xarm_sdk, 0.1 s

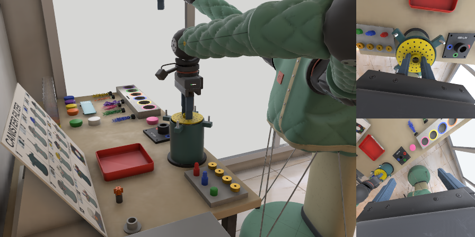R 608 -122 459, 0 0 -100, -9 -100 0, 110. L 556 202 155, 0 -1 -100, 17 -98 1, 27. Base. Camera 674 1056 481, -10 -92 -37, -99 11 -1
right.set_servo_cartesian([608.3, -122.5, 458.8, -179.8, -0.1, -4.9])
right.set_gripper_position(850)
left.set_servo_cartesian([556.1, 201.9, 155.2, 179.7, 0.1, 10.0])
left.set_gripper_position(208)
base.move(0.0, 0.0, 0.0)

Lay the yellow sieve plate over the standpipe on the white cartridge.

right.set_servo_cartesian([608.7, -122.5, 458.4, -179.8, -0.1, -4.9])
left.set_servo_cartesian([557.0, 200.7, 153.7, 179.8, 0.1, 10.0])
left.set_gripper_position(171)
base.move(0.1, 0.0, 0.0)
